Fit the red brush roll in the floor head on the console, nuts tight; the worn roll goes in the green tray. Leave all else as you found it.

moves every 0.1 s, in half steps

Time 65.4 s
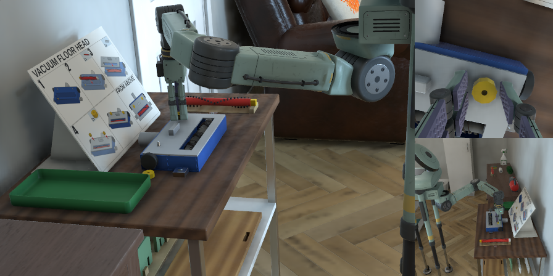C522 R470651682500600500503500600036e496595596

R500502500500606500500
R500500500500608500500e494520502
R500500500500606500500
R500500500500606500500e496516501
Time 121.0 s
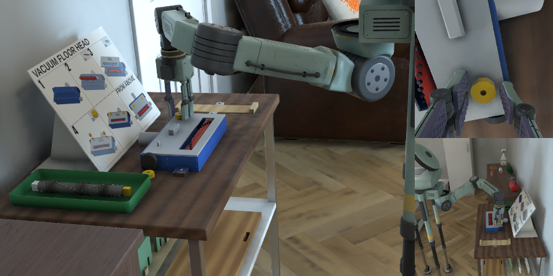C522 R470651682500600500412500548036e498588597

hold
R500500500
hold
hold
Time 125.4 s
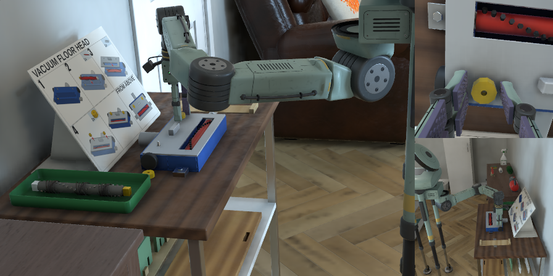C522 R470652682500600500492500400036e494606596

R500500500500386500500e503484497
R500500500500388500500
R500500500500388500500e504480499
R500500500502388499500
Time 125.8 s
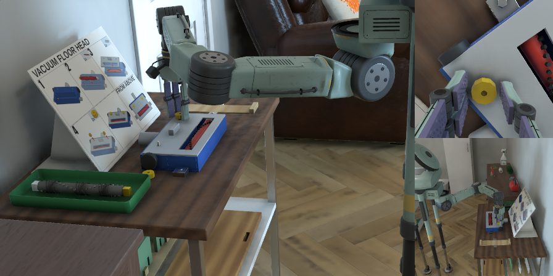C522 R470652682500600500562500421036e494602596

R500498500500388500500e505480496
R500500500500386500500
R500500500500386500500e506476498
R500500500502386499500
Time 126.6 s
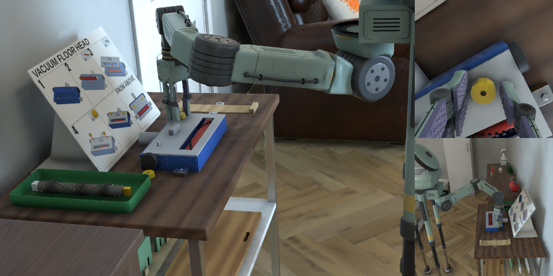C522 R470652682500600500572500570036e497593596

R501500502500388500500e509470501
R500500500500386500500
R498498501500386500500e504486501
R498500501502390499500e499504498
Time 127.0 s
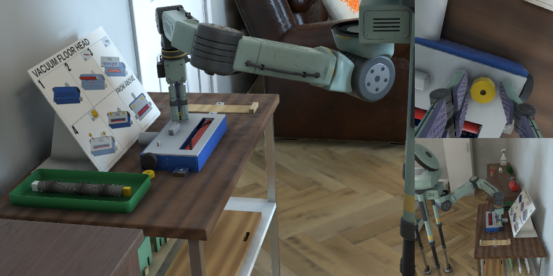C522 R470651683500600499486501599036e498588597

R498500501500388500500
R499500498500388500500e499504498
R500500500501396502500
R500500500500436500500
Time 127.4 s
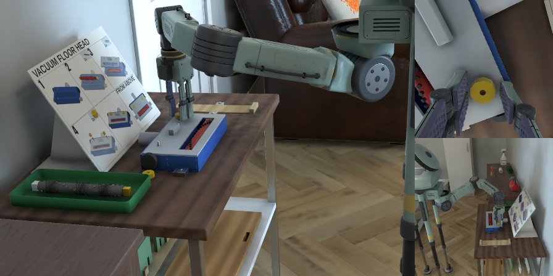C522 R470652683500600500418500558036e498588597

R500500500500476500500
R500500500
R500500500500500500464
hold
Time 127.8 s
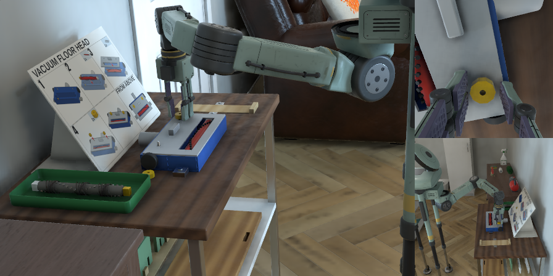C522 R470651683500600500413500548036e498588597

R500500500
hold
hold
hold
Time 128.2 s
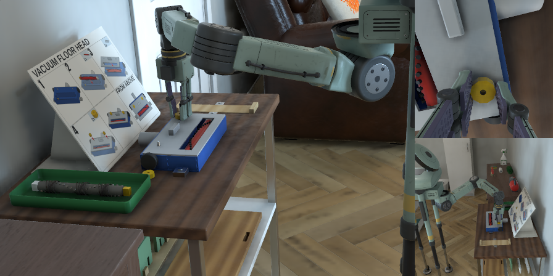C522 R470651683500600500413500548026e498588597

hold
hold
hold
hold
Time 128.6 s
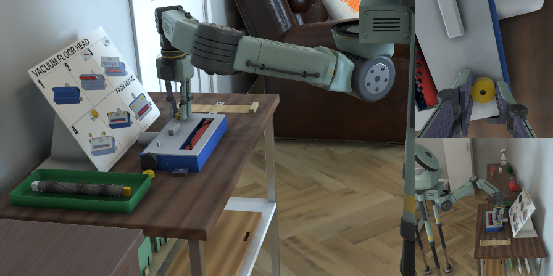C522 R470651683500600500413500548025e498588597

R500500500500546500500
R500500500500594500500
R500500500500610500500
R500500500500610500500e493524498
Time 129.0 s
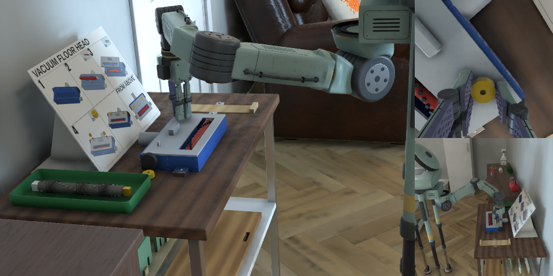C522 R470652683500600500451500587025e496593596

R500500500500612500500
R500500500500612500500e495524498
R500500500500614500500
R500500500500614500500e497520497
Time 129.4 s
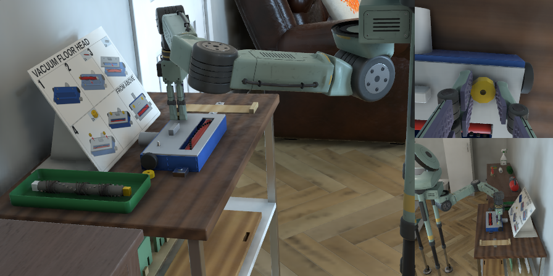C522 R470652682500600500521500598025e495598596

R500500500500612500500
R499500498500612500500e497516499
R499500498500614500500
R499500498500614500500e497516499
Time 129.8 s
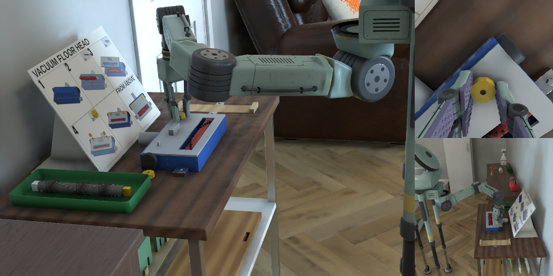C522 R470652682500600500591500541025e494602596

R498500501500614500500
R498500501500614500500e497514503
R498500501500610500500
R498500501500610500500e497516503
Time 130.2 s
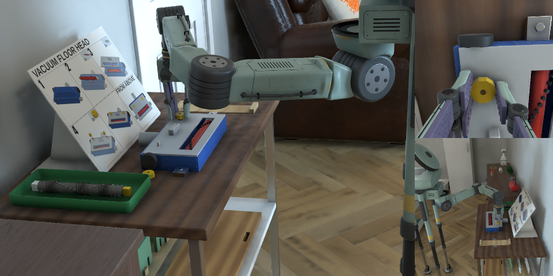C522 R470652682500600500591500459025e494606596

R498500501500614500500
R498500501500614500500e501490502
R498500501500614500500e504474499
R498500501500612500500
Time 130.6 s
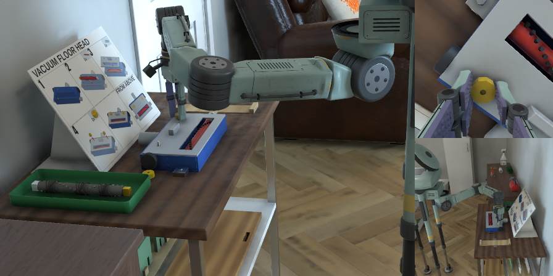C522 R470652682500600500531500405025e494605596

R498500501500612500500e498506505
R499500503500612500500
R499500503500612500500e496510508
R499500503500604500500
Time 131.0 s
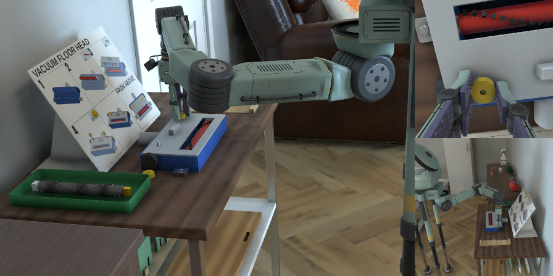C522 R470652682500600500450500413025e493608597

R501500502500568500500
R500500500500524500511
R500500500500504500500
hold
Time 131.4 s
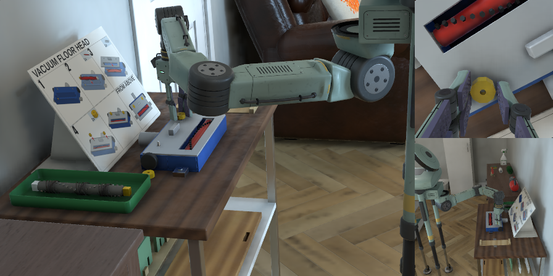C522 R470652682500600500427500432033e493609597

hold
R501500502500492500500
R500500500500454500500e501488502
R500500500500416500500
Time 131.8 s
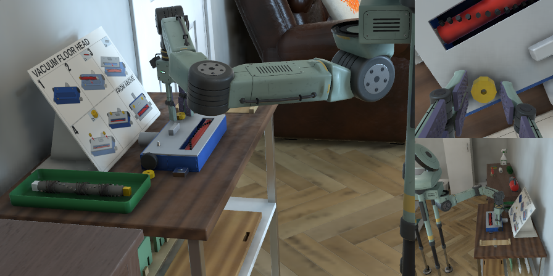C522 R470652682500600500437500422036e493608597

R499500498500398500500e502486499
R502500499500394500500
R502500499500392500500e503484497
R502500499500392500500
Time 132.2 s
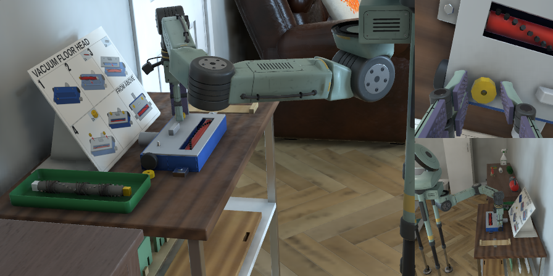C522 R470652682500600500509500400036e494605596

R500500500500392500500e503484497
R500500500500394500500
R500500500500392500500e504480499
R500500500500392500500
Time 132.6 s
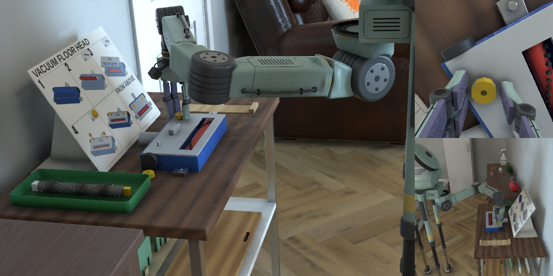C522 R470652682500600500578500438036e494602596

R502500499500394500500e504478501
R500500500500392500500
R500498500500392500500e504478501
R501500502500394500500
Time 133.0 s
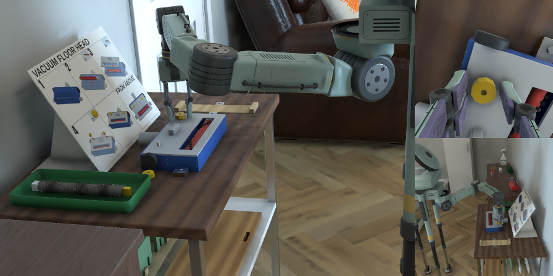C522 R470652682500600500600500503036e495598596

R501500502500394500500e504480501
R501500502502394499500e507472502
R500500500502392499500
R497500499500394500500
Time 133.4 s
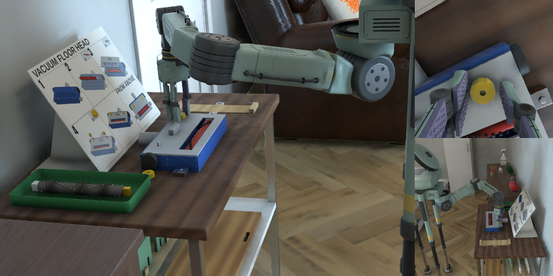C522 R470652683500600500560500580036e497593596

R498500501500394500500e508472504
R500500500500394500500
R500498500500392500500e503492501
R498500501500402500500e497508499
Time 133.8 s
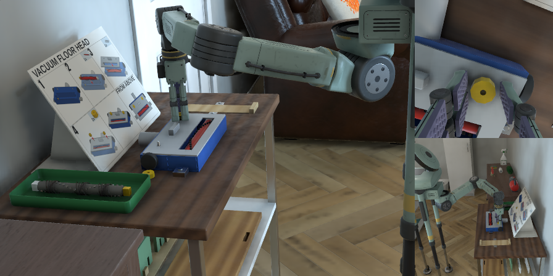C522 R470652682500600500485500599036e498588597

R498500501500436500500
R500500500
hold
R500500500500500500464
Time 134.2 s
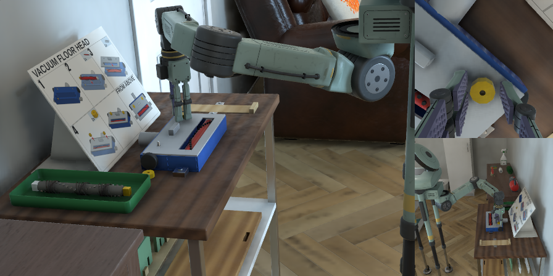C522 R470652683500600500458500591036e498589597

R500500500
hold
hold
hold
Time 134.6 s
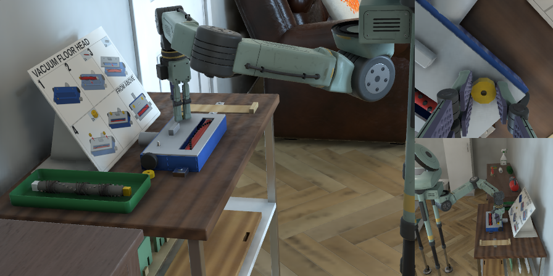C522 R470652682500600500457500591026e498589596

hold
hold
hold
hold
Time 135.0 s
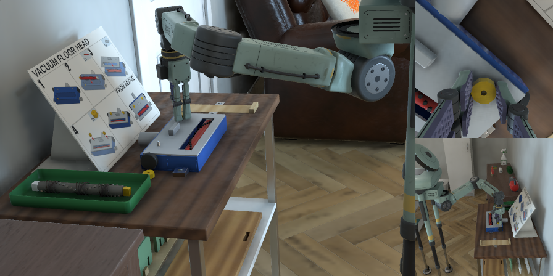C522 R470652682500600500458501591025e498589597

hold
R499500503500544500500
R499500503500586500500
R499500503502600499500e494524496
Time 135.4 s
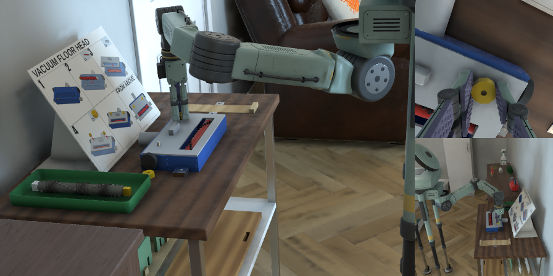C522 R470652682500600499495501600025e497592596

R501500502502602499500
R501500502500606500500e495522498
R501500502500606500500
R501502502500604500500e496520499
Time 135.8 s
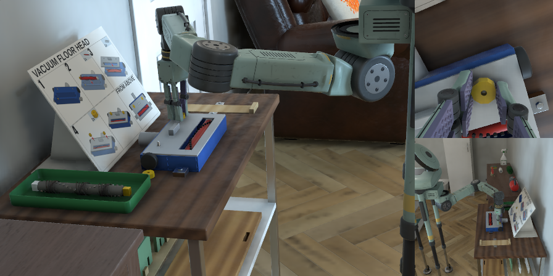C522 R470652682500600500567500575025e495597596

R500502500500604500500
R500502500500602500500e496516501
R501502502500602500500
R501502502500602500500e496518501
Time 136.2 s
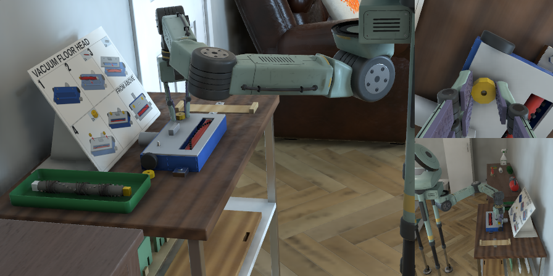C522 R470652682500600500600500508025e495601596

R501502502500602500500
R500502500500604500500e497516499
R500502500500602500500
R500502500500602500500e497514503
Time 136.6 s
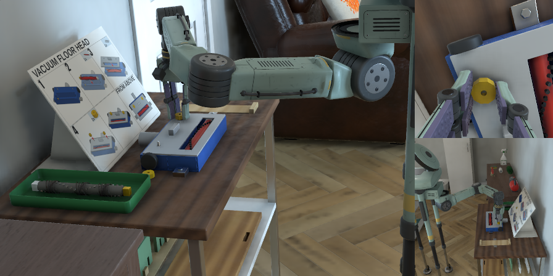C522 R470652682500600500577500436025e494604596

R501502502500604500500
R501502502500602500500e498514501
R500502500500602500500
R500502500500604500500e498510505
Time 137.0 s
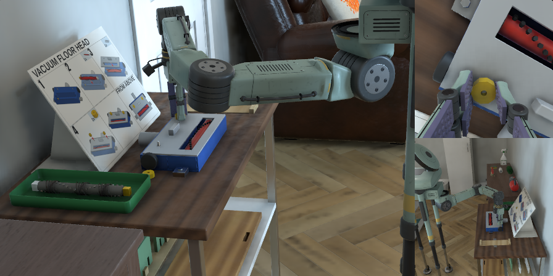C522 R470652682500600500512500401025e494607597

R500502500500604500500e502488499
R500502500499604498500e503476501
R500502500500600500500
R500502500500584500500e499502503
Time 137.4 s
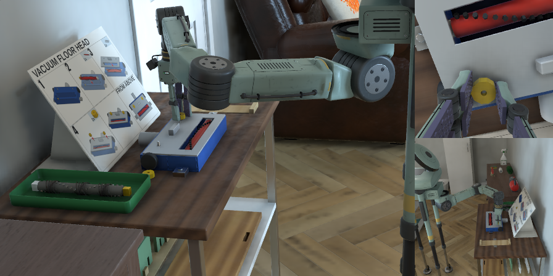C522 R470652682500600500443500418025e494606596

R500502500500564500500
R500502500500538500500
hold
hold
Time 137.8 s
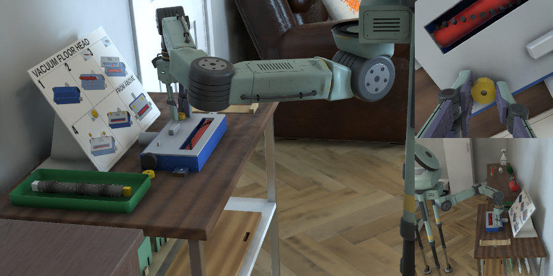C522 R470652682500600500426500432025e494606596

hold
R500502500500502500515
hold
hold
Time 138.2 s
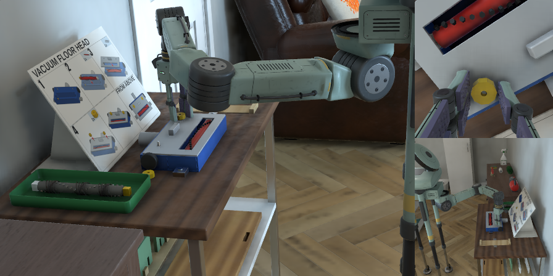C522 R470652682500600500426500433036e494607596

hold
hold
hold
R500488500
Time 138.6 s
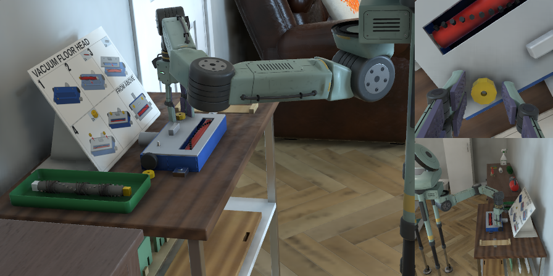C522 R470652682500600500426500433040e494607596

R499466498500498500500
R495456480500480500506
R486462450500452500500e523454462
R480474424500430500500e538438440
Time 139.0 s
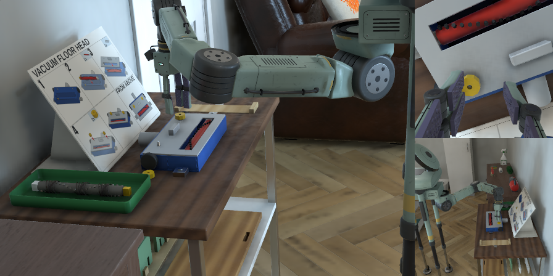C522 R468644675500600500444500417046e496601593

R478488412500420500500e541458435
R477498411499418498500e537482438
R475500411500416500500e538490440
R476500413500418500500e538490446
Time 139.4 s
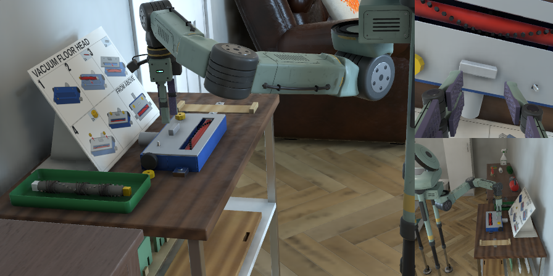C522 R463643656499600500502500400046e505595579

R477500411500416500500e541490447
R477500411500416500500e541488454
R477500411500416500500e540486458
R475500411499416498500e539490461
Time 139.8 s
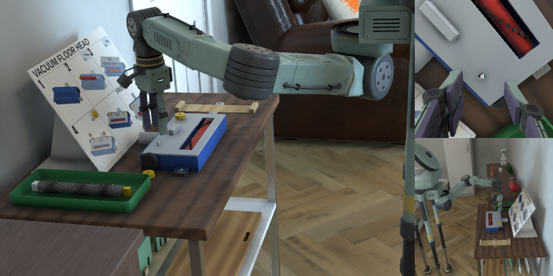C522 R458643637500600501560501420046e514593568

R475500411499416498500e537488466
R479506416498418501500e534490471
R480514426498418501500e527506474
R486522450500432500500
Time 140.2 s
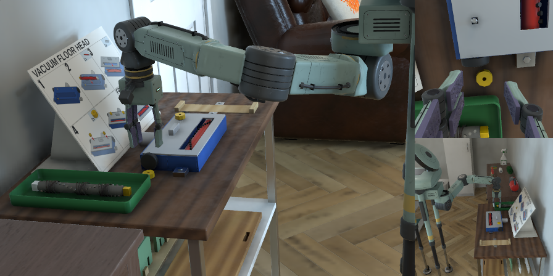C522 R454645620500600500595500469046e521592561

R493530475500450500500
R497526491498468501500
R499512498498486501500
R500502500
